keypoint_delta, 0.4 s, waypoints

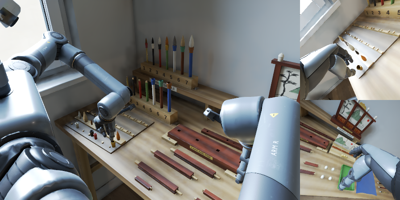R 239 449 438, 0 100 0, 87 0 50, 96, tips 17 -13 122, 29 106 123, 6 107 125, -18 107 121. L -202 634 835, 2 100 -2, 58 -3 -81, 23, tips 17 -27 123, 25 -66 125, 6 -66 124, -13 -40 67. Base. Camera 711, -2 49 87, 100 5 0

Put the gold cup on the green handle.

R500500500t500500500 L510526510498501504504500497t500500500i500499500m500500500r500500500 B500500500
